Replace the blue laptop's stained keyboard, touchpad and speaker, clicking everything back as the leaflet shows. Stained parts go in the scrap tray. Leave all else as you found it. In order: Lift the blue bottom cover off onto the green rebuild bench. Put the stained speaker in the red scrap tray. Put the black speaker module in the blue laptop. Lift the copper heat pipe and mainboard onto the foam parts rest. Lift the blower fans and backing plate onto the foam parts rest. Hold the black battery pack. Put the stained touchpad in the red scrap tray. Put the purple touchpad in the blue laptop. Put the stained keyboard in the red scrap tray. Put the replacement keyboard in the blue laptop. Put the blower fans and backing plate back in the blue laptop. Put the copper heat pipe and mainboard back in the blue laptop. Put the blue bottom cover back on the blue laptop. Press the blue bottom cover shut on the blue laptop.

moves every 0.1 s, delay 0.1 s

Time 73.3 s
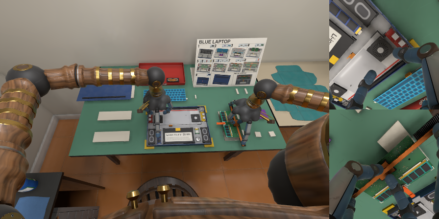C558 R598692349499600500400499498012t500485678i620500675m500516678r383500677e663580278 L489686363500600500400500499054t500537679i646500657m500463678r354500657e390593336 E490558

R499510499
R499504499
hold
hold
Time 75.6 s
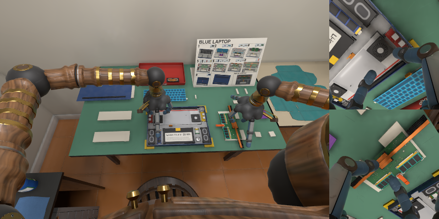C558 R599686349499600500400499498035t500473679i646500657m500527679r354500658e663576276 L489686363500600500400500498054t500537679i646500657m500463678r354500657e391593336 E490558

hold
hold
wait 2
R498499499
hold
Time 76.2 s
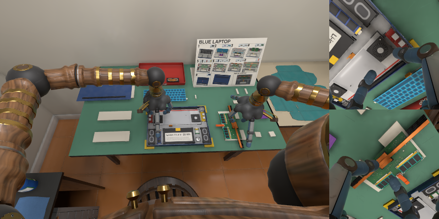C558 R598686349499600500400499498035t500473679i646500658m500527679r354500658e663576277 L489686363500600500400500498054t500537679i646500657m500463678r354500657e390593336 E490558

hold
hold
R488499501t500495500m500505500
R474499505t500490500m500510500
R462500509
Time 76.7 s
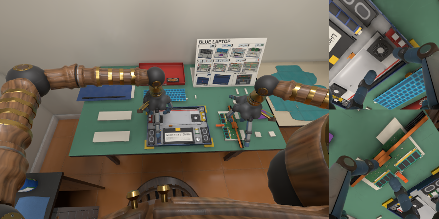C558 R593686350499600500400499498044t500468679i646500658m500531679r354500658e662578281 L489686363500600500400500498054t500537679i646500657m500463678r354500657e390593336 E490558

R455500511
R451500511e482516545
R452499511e479514546
R451499511
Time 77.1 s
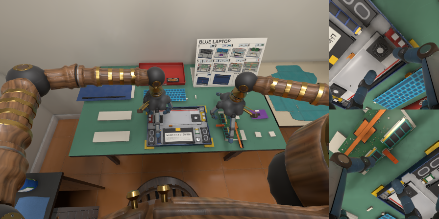C558 R576686355500600500400499498054t500463679i646500658m500537679r354500658e658583294 L489686363500600500400500498054t500537679i646500657m500463678r354500657e391593336 E490558

R452499511
R452500511
R453499511
R460499509
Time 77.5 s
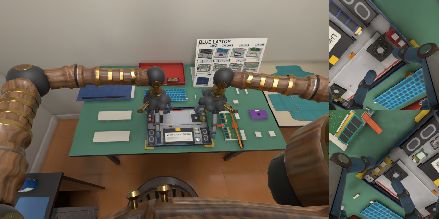C558 R555686361499600500400499498054t500463679i646500658m500537679r354500658e647590313 L489686363500600500400500498054t500537679i646500657m500463678r354500657e391593336 E490558

R469499506501500499500
R483499503
R495499500
R500499499
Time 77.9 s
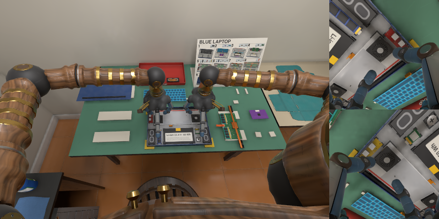C558 R545686363501600500400501499054t500463679i646500658m500537679r354500658e638594324 L489686363500600500400500498054t500537679i646500657m500463678r354500657e391593336 E490558

L500499499
R499502499 L500501499
R499512499 L499512499
R499522499e496511500 L500522498
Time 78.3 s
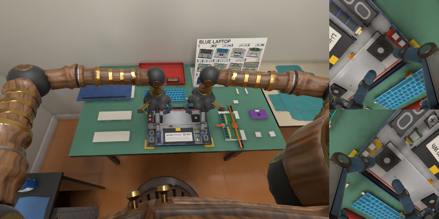C558 R545689363500600500400500499054t500463679i646500658m500537679r354500658e638595324 L489688363500600500400500498054t500537679i646500657m500463678r354500657e391594336 E490558

R499521499e496509501 L500522498
R500515499500499501500 L500515498
R500510498 L499510499500500500500
R499507498500500500500 L499507499
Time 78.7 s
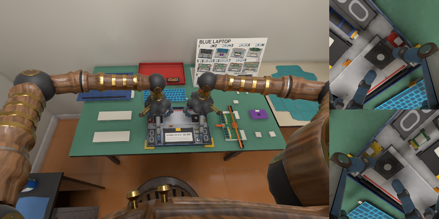C558 R545696363500600500400500498054t500463679i646500658m500537679r354500658e637598323 L490696362500600500400500499054t500537679i646500657m500463678r354500657e393598335 E490558

R499504499 L499504499
hold
hold
hold
Rt500506500m500495500 Lt500496500m500504500
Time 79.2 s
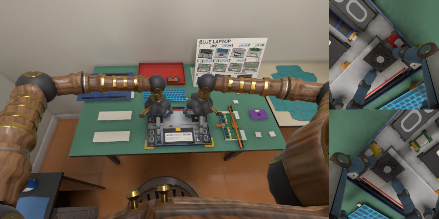C558 R545697363500600500400500498054t500463679i646500658m500537679r354500658e637599323 L490697363500600500400500499054t500537679i646500657m500463678r354500657e393599335 E490558

hold
Rt500506500m500495500 Lt500496500m500504500
Rt500501499m500495500 Lt500501500m500504500
Rt500506497i499500501m500494497 Lt500501500m500504500
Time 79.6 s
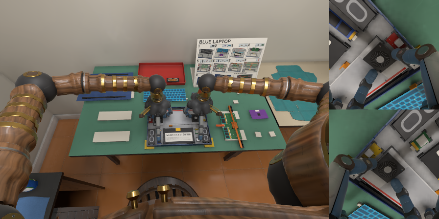C558 R545697363500600500400500498046t500467680i646500658m500533680r354500658e637599323 L490697363500600500400500498047t500534679i646500657m500467679r354500657e393599335 E490558

Rt500507496i496500503m500492496r502500502 Lm500504500
Rt500508497i495500505m500492496r504500503 Lm500501500
Rt500506498i494500505r504500503 Lt500494498i497500502m500507497r503500502
Rt500505499i495500504r503500503 Li495500505r505500504
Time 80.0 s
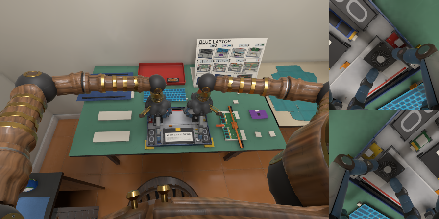C558 R545697363500600500400500498035t500474677i641500662m500528677r358500661e637599323 L490697363500600500400500498045t500534679i645500658m500470679r355500658e393599335 E490558

R499500499m500494498r506500504 L499499499t500494498i494500505r506500505
Rt500503499i496500503m500493498r507500505 Li494500505r505500504
Rt500504498i496500503m500492497 Lt500497499m500505498r504500504
R500499499t500505498i495500503m500491496r504500503 L499499499t500497499i496500503m500506498r504500503
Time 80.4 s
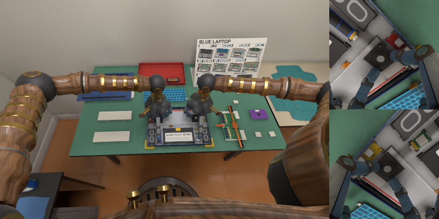C558 R544697363500600500400500498034t500474677i636500666m500528677r364500665e637599324 L490697363500600500400500498036t500529677i639500664m500473677r361500663e393599335 E490558

Ri496500503m500490495r504500503 Lt500497499i496500503m500507497r505500503
Rt500506497i496500502m500489495r504500503 Lt500497499i495500503m500508497r502500501
Rt500507496i496500502m500488494r504500503 Lt500496498i496500503m500509496r504500502
Rt500508496i496500502m500487493r504500502 Li496500503m500510495r504500503
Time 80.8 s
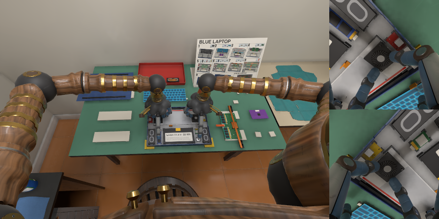C558 R544697363500600500400500498034t500474677i631500669m500528677r368500669e637599323 L490697363500600500400500498034t500528677i634500667m500474677r365500666e393599335 E490558

Ri497500502m500485493r504500502 Lt500495498i497500502m500511495r505500503
R501499499t500509495i497500502m500484492r503500502 L498500499t500494497i496500502m500512494r504500503
Rt500510495i497500502m500483491r503500502 L497500499i496500502m500513493r503500502
R502499499 L496499499t500493496i497500502m500515492r503500502
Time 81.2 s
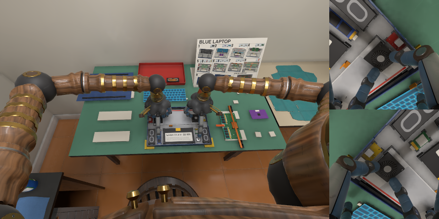C558 R545697363499600500400499498034t500475677i627500671m500528678r373500671e637599323 L490697363500600500400500499034t500527676i629500670m500473677r371500670e392599335 E490558

R502498499t500511494i497500502m500481490r504500502 L496498499t500492496i497500502m500516492r503500502
R502495499t500512494i496500502m500479489 L497496499t500492496i497500502m500518491r504500502
R502492499i496500502m500478488r504500502 L497493499t500492496i497500502m500519490r504500502
R501490499t500513493i496500502m500476487r504500502 L497490499t500491496i496500502m500521489r504500502
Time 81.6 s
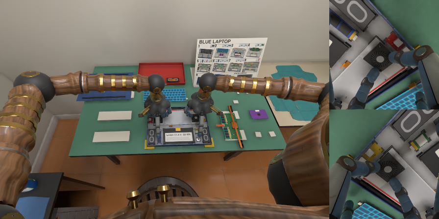C558 R545696363499600500400499498034t500476677i623500673m500529678r377500673e637599323 L489696362501600500400501499034t500526676i626500672m500472678r375500672e392599335 E490558

R501488499i496500502m500475486r504500502 L498487499t500490495i496500502m500522488r503500502
R502484499t500514492i496500502m500474485r504500502 L498484499i496500502m500523487r503500502e501489504
R502485500 L498485499t500489494i497500502m500524487r503500502
Ri497500501m500473485r503500501 Lt500488494i497500502m500525486r504500502
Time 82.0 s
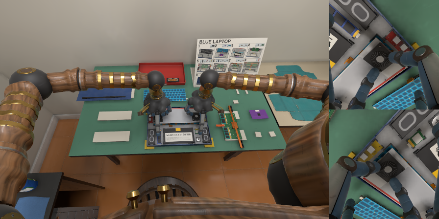C558 R545690363499600500400499498034t500476676i619500676m500529678r382500676e639595323 L489690362501600500400501498034t500526676i621500675m500472678r379500675e391595335 E490558

R501498499 Lt500488493i497500501m500526485r504500502
Li497500501
Li497500501r503500501
R496498499 L493499499
R488498499 L484499499
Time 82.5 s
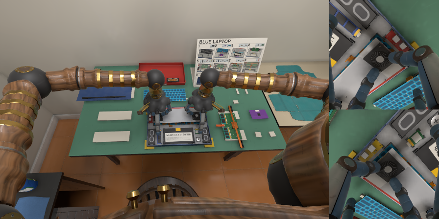C558 R545690363499600500400499498034t500476676i616500676m500529678r384500676e638595323 L489689362501600500400501498034t500525676i617500676m500472678r384500677e391594335 E490558

R477499499 L474499499
R467499499 L464499500
R459499499 L456499500e469493484
R453499499 L450499500e465490481
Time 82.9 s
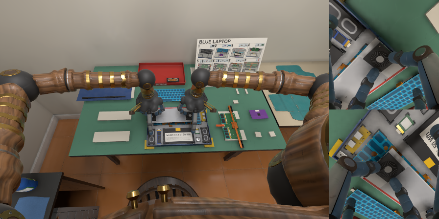C558 R531690364499600500400499498034t500476676i616500676m500529678r384500676e628600332 L475689363501600500400501498034t500525676i616500677m500472678r384500677e379593330 E490558

R449499499e456509532 L445499500e462490477
R447498499e453509531 L444498499e462491474
R446498499e451510528 L443498499e464490473
R446499499e449509526 L443499500e466490472
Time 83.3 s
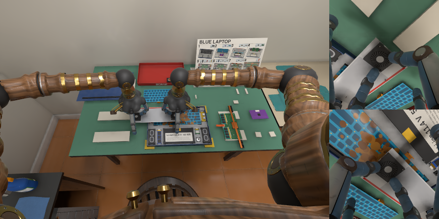C558 R508689364500600499400500498034t500476676i616500676m500529678r384500676e610604345 L452689363501600500400501498034t500525676i616500677m500472678r384500677e362589318 E490558

R446499499501501500500e448507523 L443499500e469490471
R446499499 L443499500e471489471
R446499499 L443499500
R447499499 L444499499
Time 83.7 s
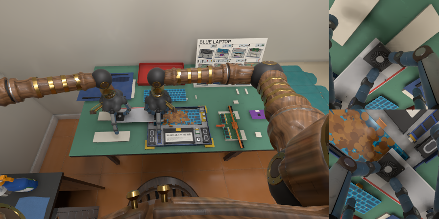C558 R485689365500600500400500499034t500476676i616500676m501529678r384500676e588607354 L429690364501600500400501499034t500525676i616500677m500472678r384500677e349585305 E490558

R447499499 L444498500
R448499499e446500510 L444498500500501501500e481489474
R451499499e449497508 L448498500e484489477
R457498500 L454498500e488492481
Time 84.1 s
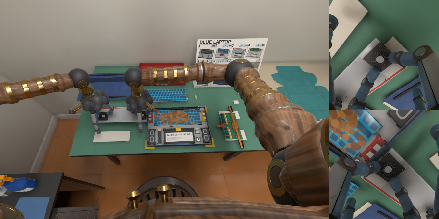C558 R464690365500600500400500499034t500476676i616500676m501530678r384500676e571608358 L409690364501600500400501499034t500525676i616500677m500472678r384500677e342582295 E490558

R468502499500500500500 L465502500
R480509499 L477509500
R491514499 L488513499
R498514500 L495513500
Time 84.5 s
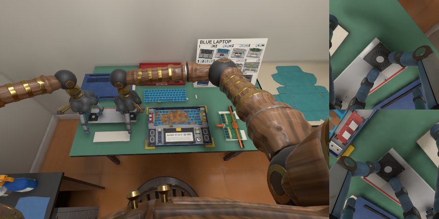C558 R451693365500600499400500499034t500476676i616500676m501529678r384500676e555609359 L396693365501600500400501499034t500525676i616500677m500472678r384500677e338582288 E490558

R502511499 L498511500
R503509499 L499509499
R502506499 L499505499
R502503499
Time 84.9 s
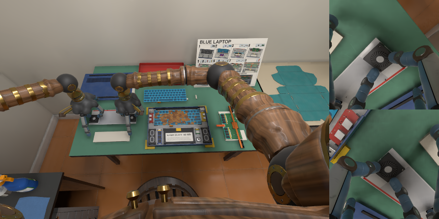C558 R451698365500600499400500499034t500476676i616500676m501529678r384500676e554612358 L395698365501600500400501499034t500525676i616500677m500472678r384500677e338585288 E490558

L499500500
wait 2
R501500499 L501500499
R499501499 L502501499
L502501500
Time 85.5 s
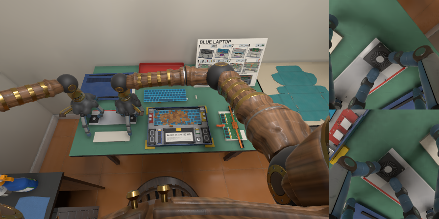C558 R451698365500600500400500499034t500476677i616500676m501529678r384500676e554612358 L395698365501600500400501499034t500526676i616500677m500472678r384500677e338585288 E490558

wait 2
Ri500500501m499475486r500500501 Lm500524486
Rt500509495i507500497m499483491r493500497 Lt500492496i507500497m500517491r492500496
Rt500497499i517500491m499497497r480500489 Lt500502500i517500491m500502498r480500489
Rt500489502i517500490m500508501r476500485 Lt500509502i526500483m500491501r478500487
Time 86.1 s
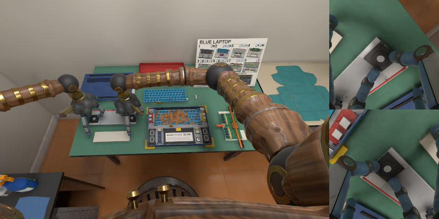C558 R450698365500600500400500499034t500474677i620500675m500528677r380500675e553612358 L395698365501600500400501499034t500527676i620500675m500473677r380500675e338585288 E490558

Rt500488502i516500489m500510502r479500485 L501500499t500511503i521500485m500489502r481500487
Rt500488503i515500488m500511503r488500490 Lt500511504i514500489m500488503r487500490
Rt500495501m500505501 Lt500504501i506500495m500494501
Rt500499500m500501500 Lt500500499m500499500
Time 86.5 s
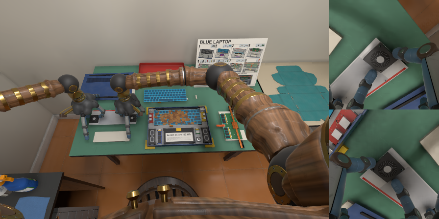C558 R451698365500600500400500499056t500462679i641500661m500537679r355500659e553612358 L395698365500600500400500499056t500538679i645500658m500463679r356500659e339585288 E490558

R501498499t500502500i503500498 Lt500499499
R501497499 L501497500t500499500
R501494500t500501500 L501494500
R501488500 L501487499e500492503
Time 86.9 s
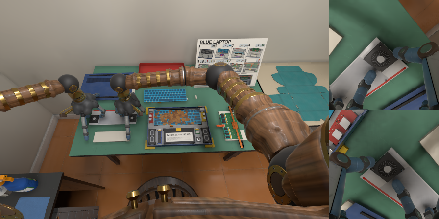C558 R450698365500600500400500499055t500463679i646500657m500538679r354500657e554611358 L395698365500600500400500499055t500537679i646500658m500462679r354500658e338584288 E490558

R501482499 L501481499e499489502
R501477499 L501476499e498486501
R501476499 L502476499
R501484499e498490504 L501484500
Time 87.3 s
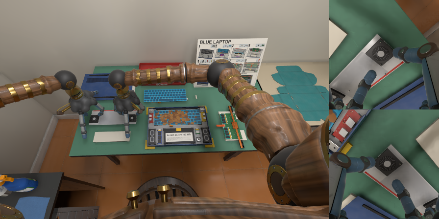C558 R451689365500600500400500499055t500463679i646500657m500538679r354500657e554608360 L396689365500600500400500499055t500537679i646500657m500462679r354500658e337578288 E490558

R501494499
L501499499
hold
L501499499
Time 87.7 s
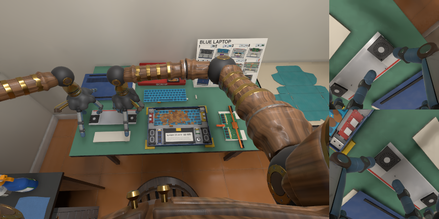C558 R451687365500600500400500499055t500463679i646500657m500538679r354500657e554606360 L396687365500600500400500499055t500537679i646500657m500462679r354500658e337577287 E490558

hold
R502499499 L502499499
R503500499
hold
hold
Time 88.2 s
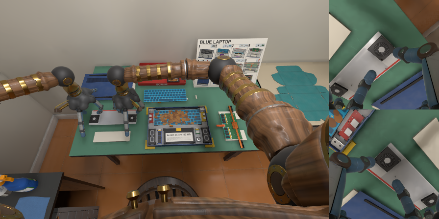C558 R451687365500600500400500499055t500463679i646500657m500538679r354500657e555606360 L396687365500600500400500499055t500537679i646500657m500462679r354500658e337577288 E490558

hold
R518498498 L518499495t500506500m500494500
R536498496 L536498491t500512500m500489500
R548498496 L549498489t500516500m500484500e512506521
R552498496e547499495 L554498488t500517500m500482500e515507525
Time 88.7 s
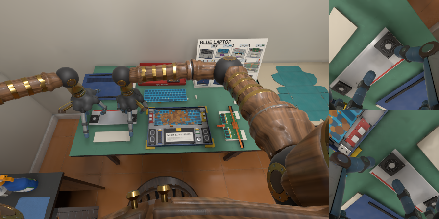C558 R461687364500600500400500499055t500463679i646500657m500538679r354500657e568607359 L406687363500600500400500499071t500546679i646500657m500455679r354500658e340579292 E490558

R553498496e548497493 L555499487t500517500m500482500e517510526
R553498495e548498490 L554499486t500517500m500482500e519511527
R553499495e548497487 L554499486500500500500t500517500m500482500e521511529
R553499495e548495485 L554498486t500517500m500482500e524512530
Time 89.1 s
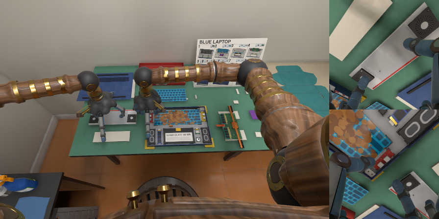C558 R480686362499600500400499499055t500463679i646500657m500538679r354500657e584606356 L426686357500600500400500499110t500566679i646500657m500436679r354500658e345582301 E490558

R553498496e548494483 L555498487t500517500m500482500e527513530
R553498496e547493480 L555498487m500487500e529514531
R553498495e546492478 L555499487e532514530
R553498495e545490476 L554499487e535514529
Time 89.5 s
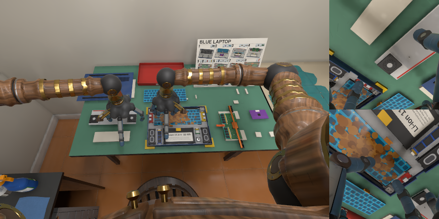C558 R506685360499600500400499499055t500463679i646500657m500538679r354500657e612603344 L452686351500600500400500499154t500587679i646500657m500413679r354500658e360588317 E490558

R553499496e544489473 L554499486e537514528
R552498496e543488471 L553499486e540513527
R552498495e541487469 L553498486e542512526
R552498495500500499500e539485467 L553498486e544512525
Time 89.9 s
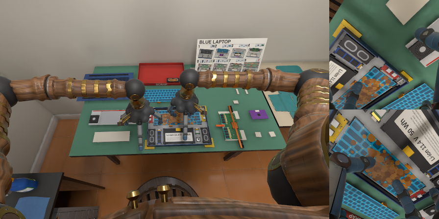C558 R529685358499600500400499499055t500463679i646500657m500538679r354500657e631598331 L475686345499600500400499499156t500588679i646500657m500412679r354500658e378594329 E490558

R551498495e537485465 L553499487e546512522
R551498495e535484464 L553499487500499499500e547512519
R551498495e532483463 L552499486e548510517
R551498495e529483462 L551499486
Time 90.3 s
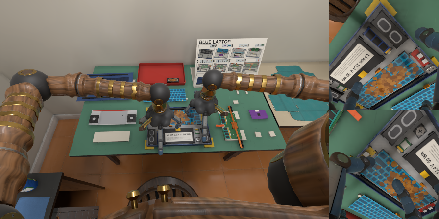C558 R551685356499600500400499499055t500463679i646500657m500538679r354500657e647591313 L498685339499600499400499498156t500588679i646500657m500412679r354500658e399598338 E490558

R551498495e527482461 L546499487
R551497495 L539498489
R551497495 L522498494
R551498495 L506499497
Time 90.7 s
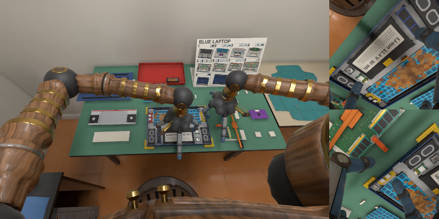C558 R574684354500600500400500499055t500463679i646500657m500538679r354500657e657583295 L517685334499600499400499498156t500588679i646500657m500412679r354500658e415601341 E490558

R551498495 L498499499501500499500
R550497495
R546498495
R539498496e507486476 L500500499
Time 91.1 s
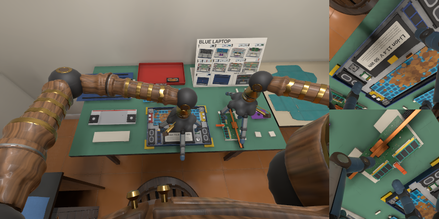C558 R596683352500600500400500499055t500463679i646500657m500538679r354500657e663576278 L517685334500600500400500498156t500588679i646500657m500412679r354500658e414601341 E490558

R523498497
R507499499
hold
hold
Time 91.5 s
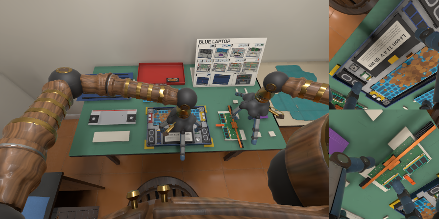C558 R604683351499600500400499499055t500463679i646500657m500538679r354500657e664574275 L517685334500600500400500498156t500588679i646500657m500412679r354500658e414601341 E490558

hold
hold
R498498499 L499499499
hold
R498499499
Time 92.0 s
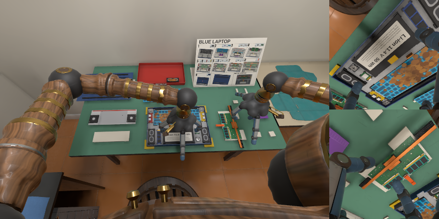C558 R604683351500600500400500499055t500463679i646500657m500538679r354500657e664574275 L517685334500600500400500498156t500588679i646500657m500412679r354500658e414601341 E490558

hold
hold
hold
Rt500496501m500503501
Rt500479505m500521505
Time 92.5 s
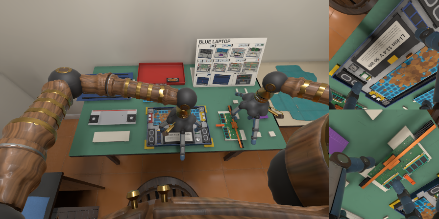C558 R604683351500600500400500499056t500462679i646500657m500538679r354500657e664574275 L517685334500600500400500498156t500588679i646500657m500412679r354500658e414601341 E490558

Rt500458506m500546506
Rt500443501m500561500
Rt500451495m500551495
Rm500529493
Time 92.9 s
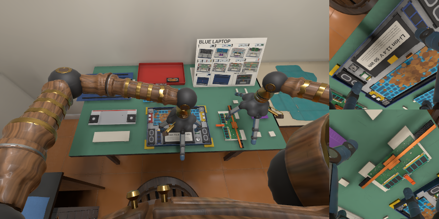C558 R604683351500600500400500499176t500402683i646500657m500598683r354500657e664574275 L517685334500600500400500498156t500588679i646500657m500412679r354500658e414601341 E490558

Rt500488496
hold
hold
hold
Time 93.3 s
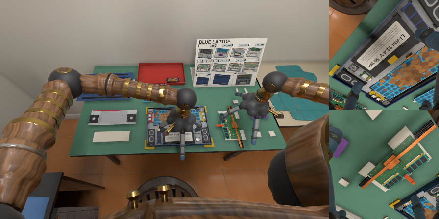C558 R604683351500600500400500499195t500390679i646500657m500609679r354500657e664574275 L517685334500600500400500498156t500588679i646500657m500412679r354500658e414601341 E490558

Rt500504500m500498500 L499512498
Rt500512500m500492500 L499524498
Rt500512500m500488500 L499524498
Rt500510500m500488500 L499517499
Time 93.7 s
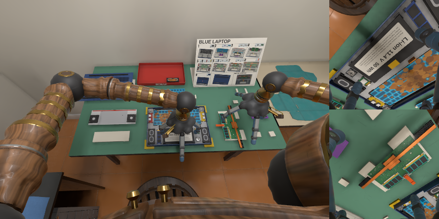C558 R604683351500600500400500499180t500401679i646500657m500601679r354500657e664574275 L517693334500600500400500498156t500588679i646500657m500412679r354500658e414605340 E490558

Rt500506500m500488500 L499512498
Rt500505500m500488500 L499508498e502501500
Rt500505500m500488500 L499504499
Rt500506500m500488500
